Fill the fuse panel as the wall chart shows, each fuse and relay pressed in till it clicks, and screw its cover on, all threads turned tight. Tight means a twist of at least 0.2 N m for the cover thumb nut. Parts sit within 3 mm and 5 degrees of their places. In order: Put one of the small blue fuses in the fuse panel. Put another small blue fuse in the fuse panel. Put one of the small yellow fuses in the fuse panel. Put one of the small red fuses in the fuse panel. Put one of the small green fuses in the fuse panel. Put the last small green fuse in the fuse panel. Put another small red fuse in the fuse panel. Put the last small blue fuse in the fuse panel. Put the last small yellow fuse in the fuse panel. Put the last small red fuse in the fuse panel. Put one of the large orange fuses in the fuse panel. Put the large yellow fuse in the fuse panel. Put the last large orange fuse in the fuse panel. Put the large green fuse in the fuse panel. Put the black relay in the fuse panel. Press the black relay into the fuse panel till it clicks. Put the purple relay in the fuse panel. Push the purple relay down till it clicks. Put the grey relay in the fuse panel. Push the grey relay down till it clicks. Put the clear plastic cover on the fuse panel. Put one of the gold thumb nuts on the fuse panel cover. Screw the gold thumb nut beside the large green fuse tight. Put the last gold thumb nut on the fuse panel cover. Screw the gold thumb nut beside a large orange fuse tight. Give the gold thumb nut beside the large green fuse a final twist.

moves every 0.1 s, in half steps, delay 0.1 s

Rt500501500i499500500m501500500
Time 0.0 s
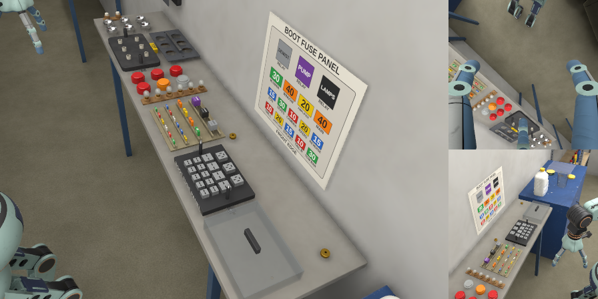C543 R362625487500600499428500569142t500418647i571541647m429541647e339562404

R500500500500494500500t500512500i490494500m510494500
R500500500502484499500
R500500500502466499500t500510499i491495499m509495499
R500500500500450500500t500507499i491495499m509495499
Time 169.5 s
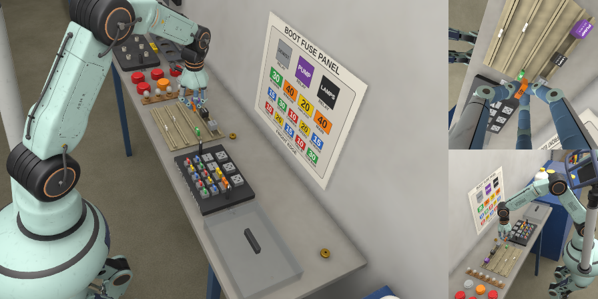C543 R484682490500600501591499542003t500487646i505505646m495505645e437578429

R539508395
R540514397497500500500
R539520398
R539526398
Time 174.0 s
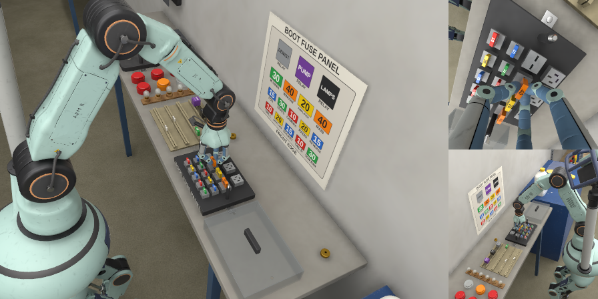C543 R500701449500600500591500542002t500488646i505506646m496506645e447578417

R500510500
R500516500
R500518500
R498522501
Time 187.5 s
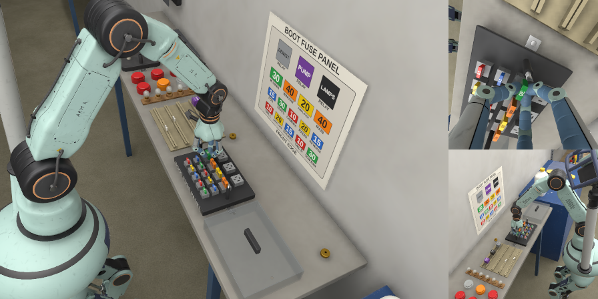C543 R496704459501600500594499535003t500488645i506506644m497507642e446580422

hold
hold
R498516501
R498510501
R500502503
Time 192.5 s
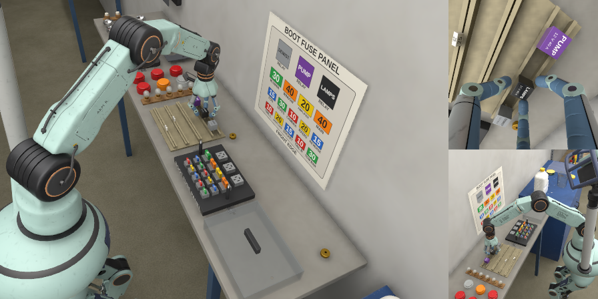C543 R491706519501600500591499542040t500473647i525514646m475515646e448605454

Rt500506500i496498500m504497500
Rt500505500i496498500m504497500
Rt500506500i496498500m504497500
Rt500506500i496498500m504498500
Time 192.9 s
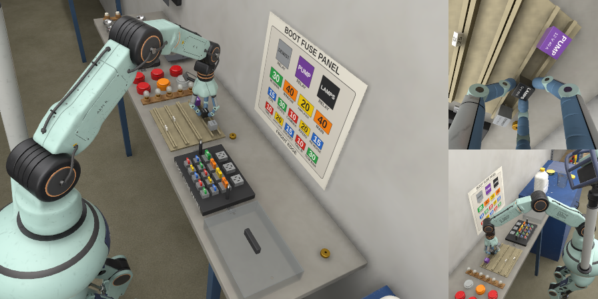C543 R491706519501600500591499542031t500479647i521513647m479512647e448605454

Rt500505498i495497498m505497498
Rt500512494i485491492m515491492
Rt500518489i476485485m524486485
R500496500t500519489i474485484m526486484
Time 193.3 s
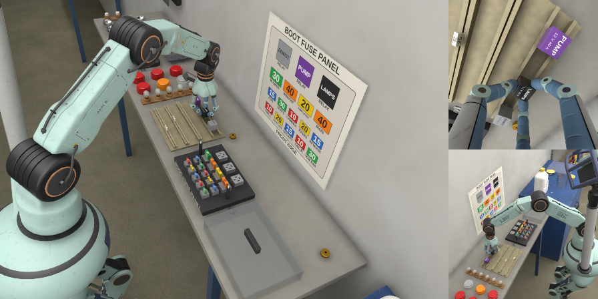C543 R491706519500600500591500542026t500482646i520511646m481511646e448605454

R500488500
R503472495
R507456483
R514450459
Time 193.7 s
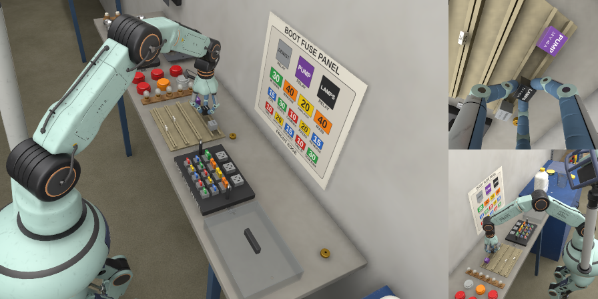C543 R491700518501600500591499542025t500483645i519511646m481511645e448601452

R522456428
R530466406
R535480396
R536492392498500501500
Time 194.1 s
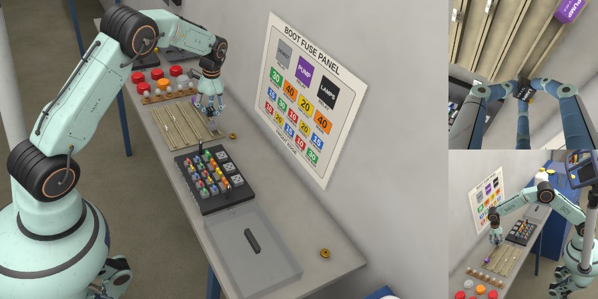C543 R498693499501600501591499542025t500483645i519511646m481511645e448591440

R535498393
R533500395
R535500393
R535500393t500517491i474487485m525487485
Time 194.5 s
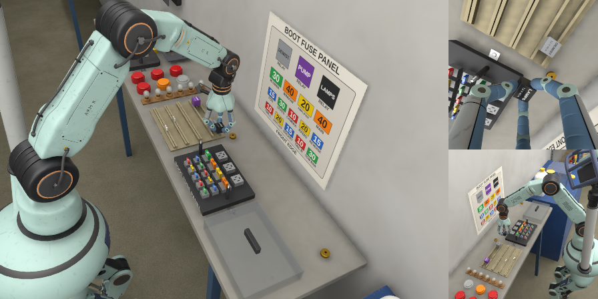C543 R506693476500600501591500542025t500483645i519511646m481511645e449585428

R535500391
R535500393
R535498393
R533502398
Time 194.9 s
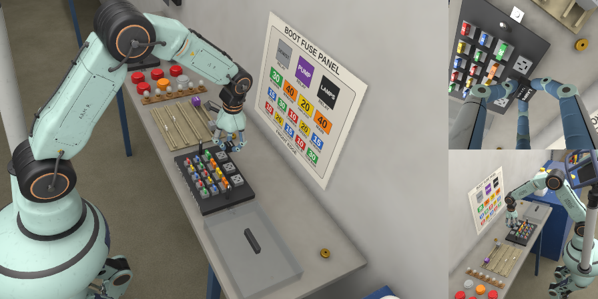C543 R515693450500600501591500542025t500483645i519511646m481511645e451581418

R531508404
R524516424
R516522452
R509522477
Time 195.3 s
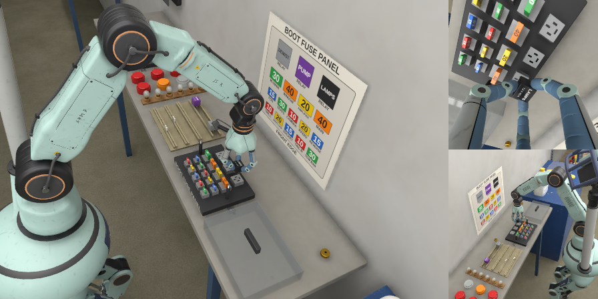C543 R519696437500600501591500542025t500483645i519511646m481511645e454582412

R503518492
R500512497
hold
Ri474487484m526488484
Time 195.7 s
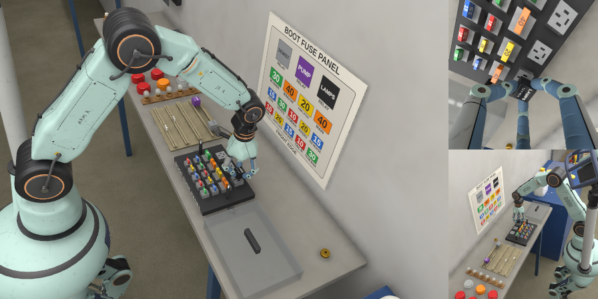C543 R520699435500600500591500542025t500483645i519511646m482511645e455583412

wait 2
R498500501
R497498503
R495498504
R494500502
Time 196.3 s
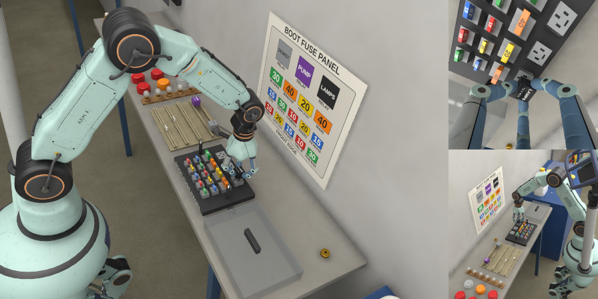C543 R519698436500600500591500542025t500483645i519511646m482511645e455582412

hold
Ri473488484
R500498500
hold
hold
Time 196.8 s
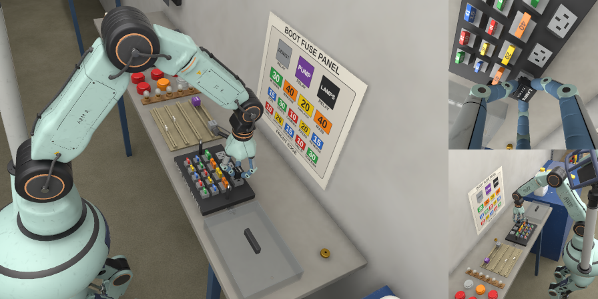C543 R518698436500600500591500542025t500483645i519512646m481511645e454582412

hold
R500502500
R498504501
R498504501
R500504500
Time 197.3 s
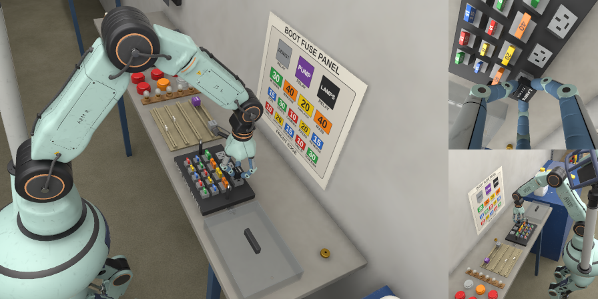C543 R518699436500600500591500542025t500483645i519512646m481511645e455582413

R500506500t500516492m527489484
R500506500
hold
R500504500
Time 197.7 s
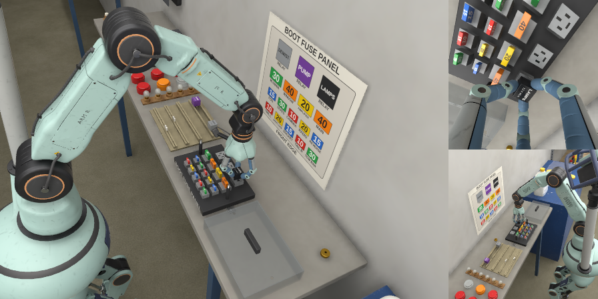C543 R518700436500600500591500542025t500483645i519512646m482511645e455582413

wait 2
R500502500t500508496i485494493m514494493
R500500500t500500499i499500500m501500500
Rt500498500i502501500m498501500
R500500500t500496500i503502500m497502500
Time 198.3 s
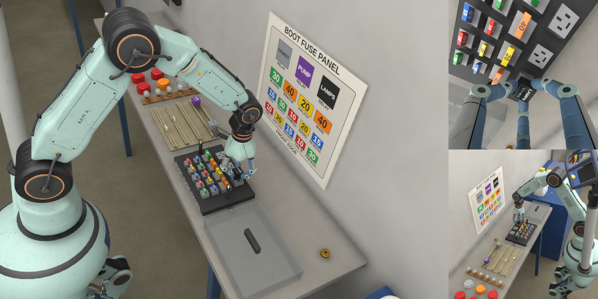C543 R518700436500600500591500542028t500482645i520512646m480512646e455582413

Rt500489501i507504500m493504500
R500496500t500488501i509505500m491505500
R500492500t500492501i504502501m495503501
R501484502
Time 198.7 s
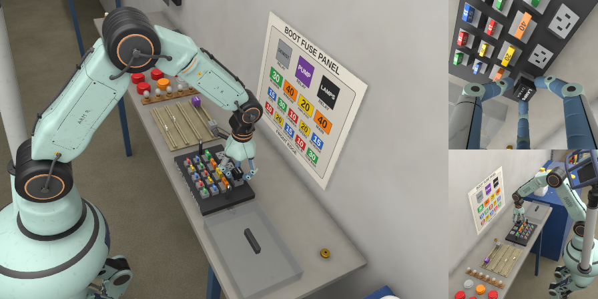C543 R518699436500600500591500542046t500470646i528516646m473516646e454582413

R504472502t500499500
R508462503m501499500
R522468510
R534482515
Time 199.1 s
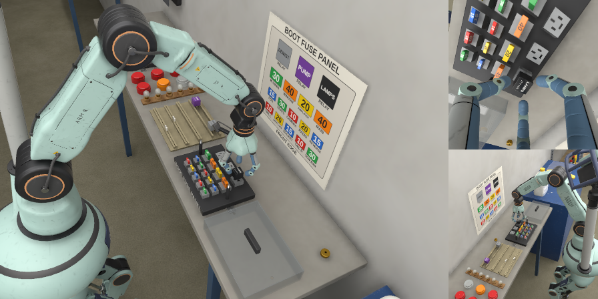C543 R520693437500600500591500542048t500469646i527516647m472516647e453581412

R533502514
R523514509
R511514504
R504510502
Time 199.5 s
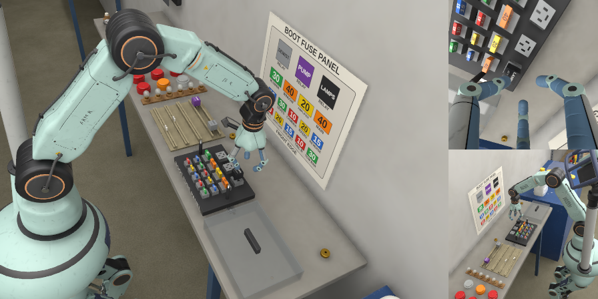C543 R526693439500600500591500542047t500469646i527516647m473516647e457585414

hold
R500502500
hold
hold
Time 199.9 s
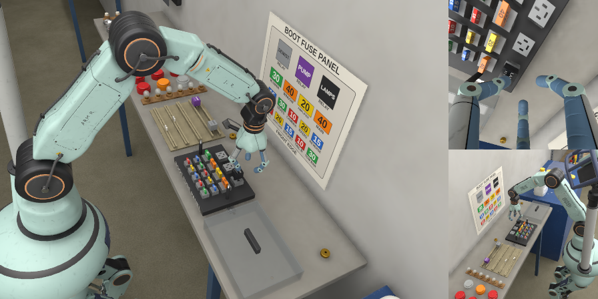C543 R526694440500600500591500542047t500469646i527516647m473516647e457585414

R500504500
R500508500
R500510500
R499508498
R500512500
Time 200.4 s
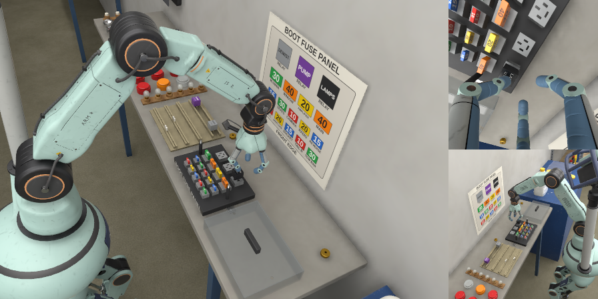C543 R526695439500600500591500542047t500469646i527516647m473516647e458585414

R502516499t500499501
R502522499t500498502
R502528499
R503534500t500497503
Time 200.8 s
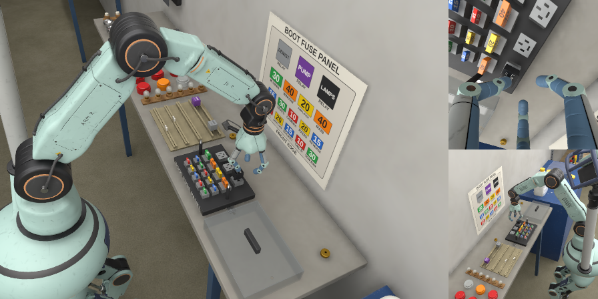C543 R526696439499600500591501542046t500471645i527516647m473516647e459586414

R504540502t500495503
R504544502t500494504
R506546500
Rt500492506
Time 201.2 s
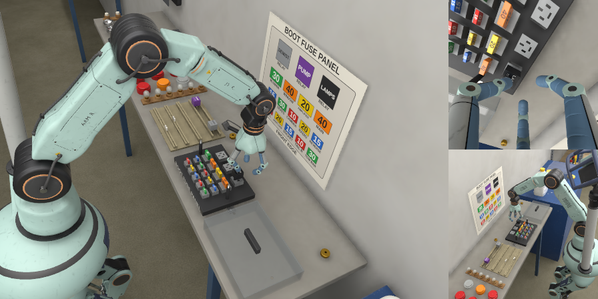C543 R525696439497600499591503542045t500472643i527516647m473516647e459587414

Rt500491506
Rt500490507
Rt500489507
R507546502t500488507
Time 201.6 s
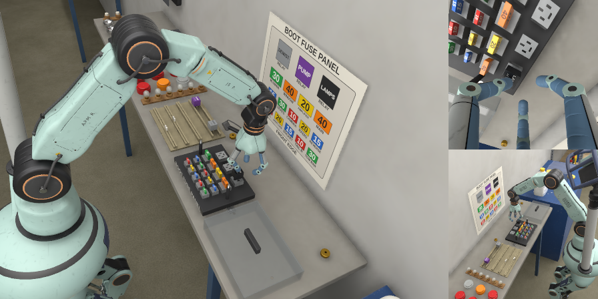C543 R525696439497600499591503542045t500472644i527516647m473516647e460587415

R507550502t500487507
R504554502
R504556502t500486506
hold
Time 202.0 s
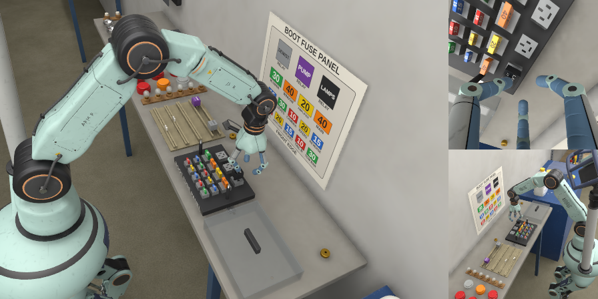C543 R525696439496600499591504542045t500472645i527516647m473516647e460587415

Rt500484507
hold
Rt500484507
R504560502
R506562500
R507504502500500500500
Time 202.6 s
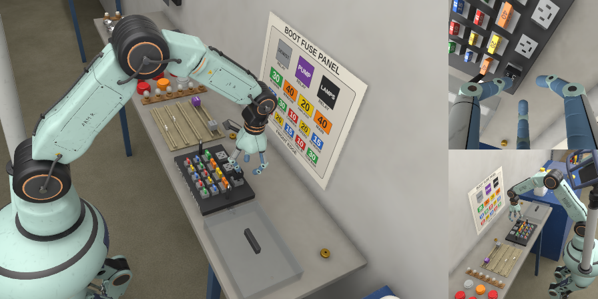C543 R525696439496600499591504542045t500472645i527516647m473516647e460587415

hold
Rt500490502
Rt500503499
Rt500507498
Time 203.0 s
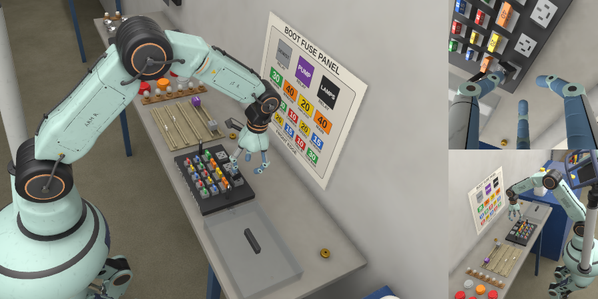C543 R526695439494600498590506542055t500457651i527516647m473516647e460587415

Rt500509498
Rt500509498
Rt500507498
Rt500503499
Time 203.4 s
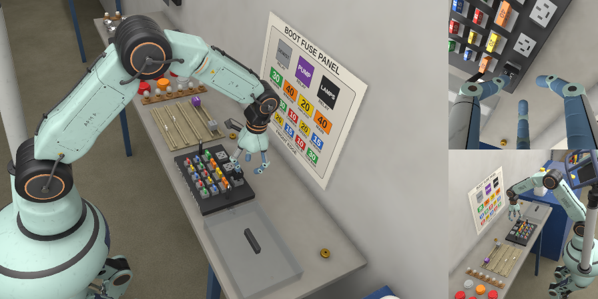C543 R526695439495600498591505542048t500468648i527516647m473516647e460587415

Rt500508499i495497500m504498500
R501504502t500506500
R501502502t500506500i495497500m504498500
R500500500502500496500t500505500i495497500m504497500
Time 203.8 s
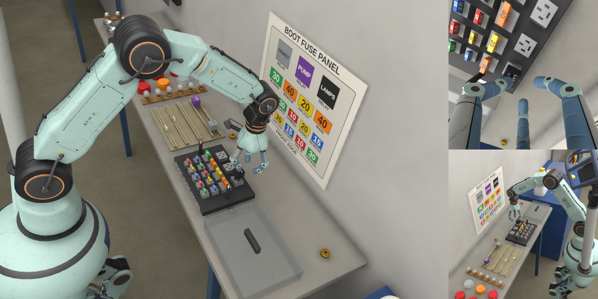C543 R526695439496600498591505542038t500474647i523513647m476514647e460587415

R497498500t500505500i495497500m504497500
R495498497503500495500t500505500i495497500m504497500
R490500495503500495500t500505500i495497500m505498500
R488500495500500494500t500505500i495497500m505498500
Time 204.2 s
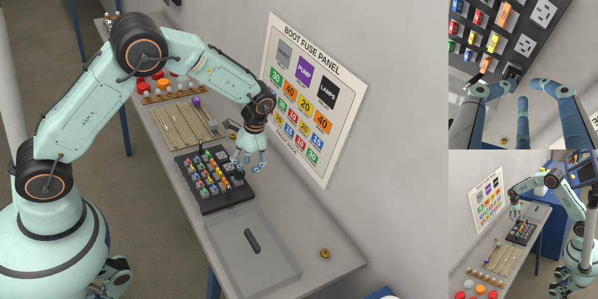C543 R525695439499600500591501542025t500480647i517510647m481511647e457585414

R488500495502500496500t500505500i495497500m505498500
R486500493t500505500i495497500m505497500
R486502493500500497500t500505500i495497500m505497500
R486502493t500505500i495497500m505497500
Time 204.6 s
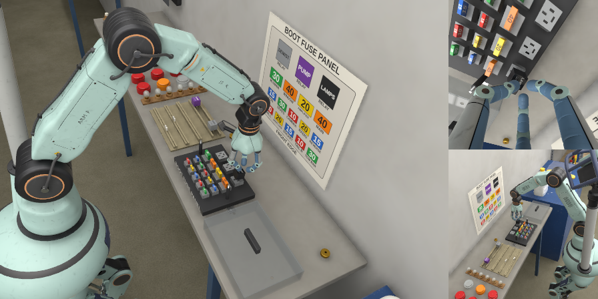C543 R522695437502600501591498542012t500487647i512507647m487508647e454582413

R488502495t500505500i495497500m505497500
R488504495t500505500i495497500m505497500
R490504495t500506500i495497500m505497500
R495504497i496498499m505497500
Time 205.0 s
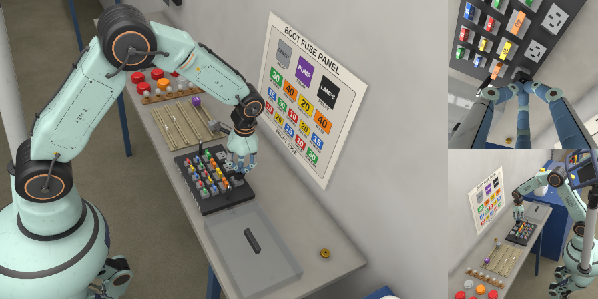C543 R520695436502600501591498542001t500493647i507504648m492505647e453581412

R496506498t500505497i492495495m507496496
Rt500518489i476485482m523486483
Rt500531477i462477462m537478463
Rt500538466i456474444m543475446
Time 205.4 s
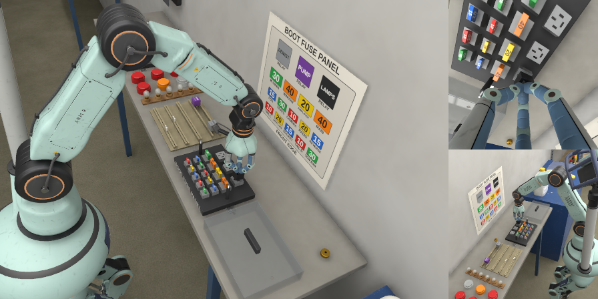C543 R519696436502600501591498542000t500495646i505504647m495503646e453581412

hold
hold
R500502500500500503500
R499504498498498504500m542475447
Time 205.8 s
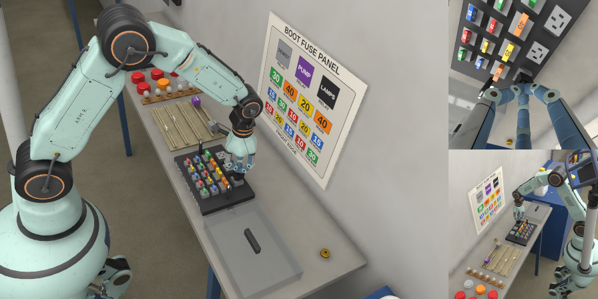C543 R519696436501600501591499542000t500496645i504504647m495504646e453581412

R499506498i458474445
R499508498
R499512498t500534470i459475449m540477451
R499516498t500530476i463478459m536479461
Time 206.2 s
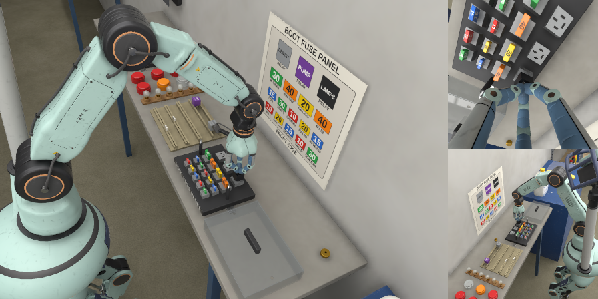C543 R519696436500600500590500543000t500496645i504504647m495504646e453581412

R499520498t500524481i468481469m531483470
R500524500t500519486i474485477m525486478
R500528500t500513491i481490486m517490486
R502530499t500526481i468483469m531483470
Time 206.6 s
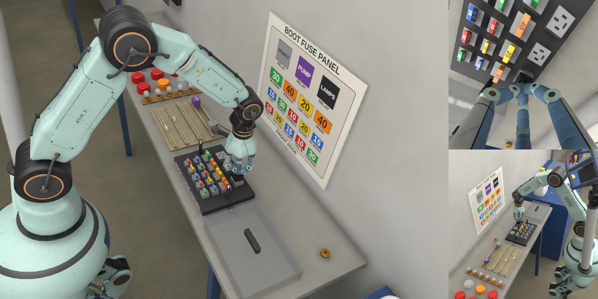C543 R519698436500600500590500543000t500494645i504503646m494503646e454582412

R502528499t500536467i459477447m541477448
R502528499m541477449
R502528499t500536469i459476449m541477450
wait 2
R502516499t500532474i462478457m538479458
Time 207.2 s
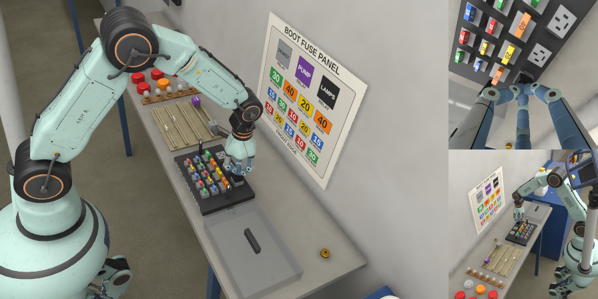C543 R519698436501600500590499543000t500495644i504503645m495503645e455582413

R502506499t500511491i482488483m519489483
R502502499t500484500i512506499m490506499
R502500499t500474502i523513502m478513502
R500490500
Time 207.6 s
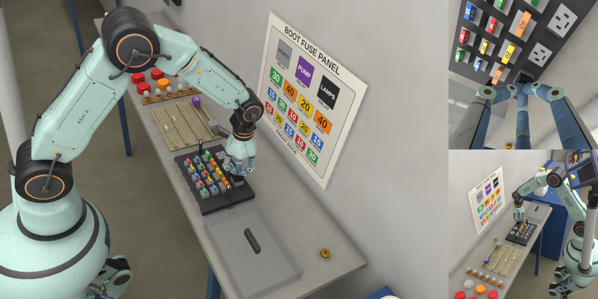C543 R519698436500600500590500543015t500482644i512507644m487507644e454582412

R498482501t500486502
R493476514
R488472532
R480476559
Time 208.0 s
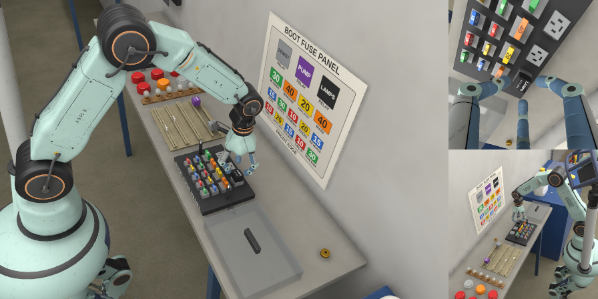C543 R518693439500600500590500543047t500468647i527516647m473515647e452580413

R471486586
R467494600
R465500604501500502500
R464502602
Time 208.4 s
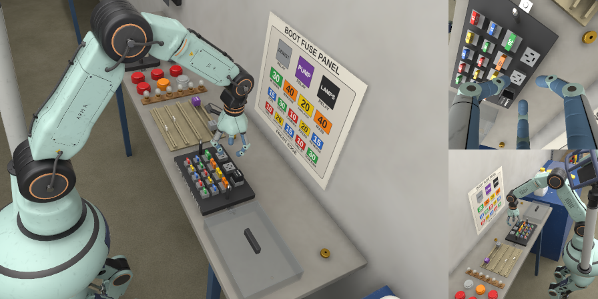C543 R510691459500600499590500543047t500468647i527516647m473515647e449581420

R465500604
R466500601
R466500601
R466502601
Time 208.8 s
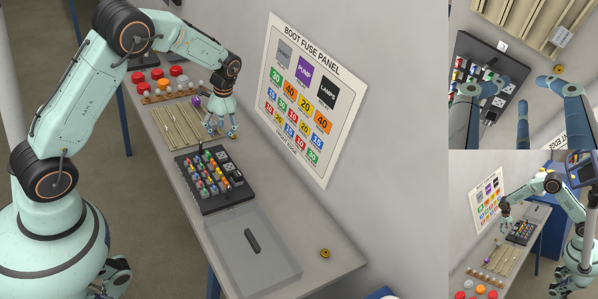C543 R503691481500600499590500543047t500468647i527516647m473515647e448585430

R466502601
R466500601
R464500599
R464502602
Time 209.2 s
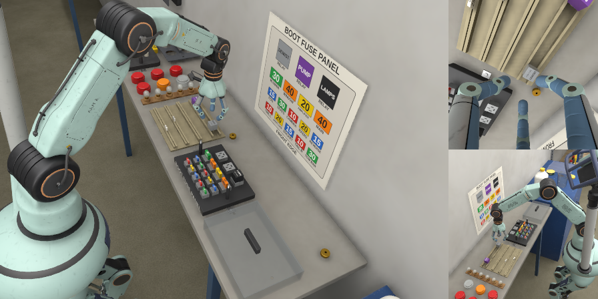C543 R495691503500600499590501543047t500468647i527516647m473515647e447591442

R467504600
R466508601
R466514598
R471520589
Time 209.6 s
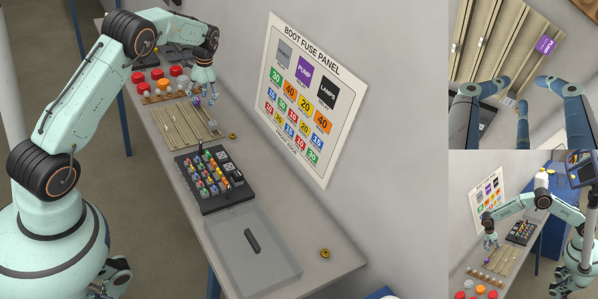C543 R487693525500600499590501543047t500468647i527516647m473515647e445602454

R474526578
R482528553
R489526530503500500500
R496520514
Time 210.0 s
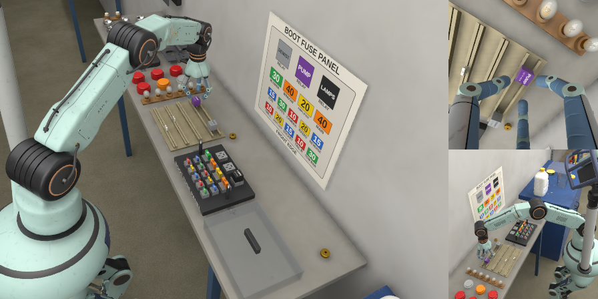C543 R482699537500600500590500543047t500468647i527516647m473515647e444613463

R498512504
R500506500
hold
hold
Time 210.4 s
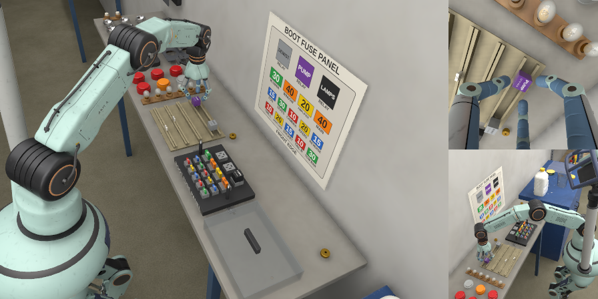C543 R482700538500600500590500543047t500468647i527516647m473515647e444614463

R500508500
R500516500
R500522500
R500522500
R500516500
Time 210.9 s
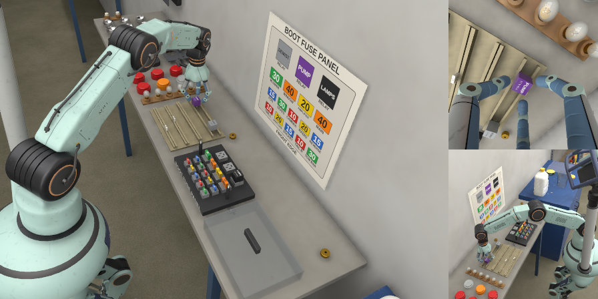C543 R482704538500600500590500543047t500468647i527516647m473515647e444615464

R500512500
hold
R500504500
hold
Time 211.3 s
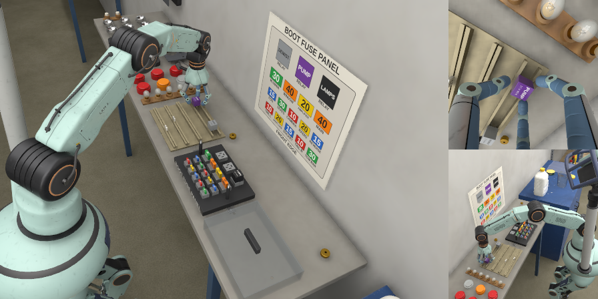C543 R482706538500600500590500543047t500468647i527516647m473515647e445616464

hold
hold
Rt500505500i495497500m505498500
hold
Rt500505500i495497500m505497500
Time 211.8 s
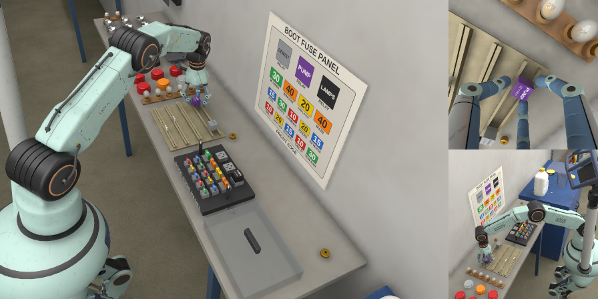C543 R482706538500600500590500543039t500472646i523514647m476514647e445616464

Rt500505500i495497500m505497500
Rt500505500i495497500m505497500
Rt500505500i495497500m505497500
Rt500501500i498499499m502499499
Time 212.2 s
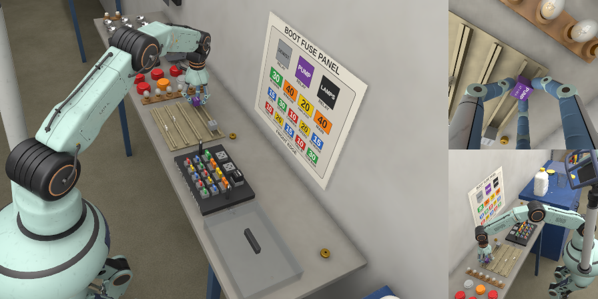C543 R482706538500600500590500543031t500477647i520512647m479512647e445616464

Rt500508496i488493494m512493494
Rt500516492i478488487m522488487
Rt500521489i472484482m527485482
R500496500i473485483m527486483
R500488500t500519491
R502476493m526486485
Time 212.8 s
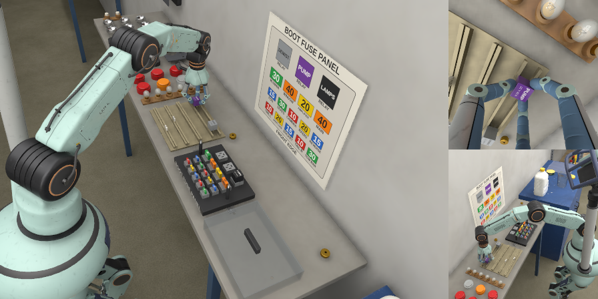C543 R482706538500600500590500543027t500479645i519510646m481510646e445615464

R505462485
R514456461
R523460432
R529470411
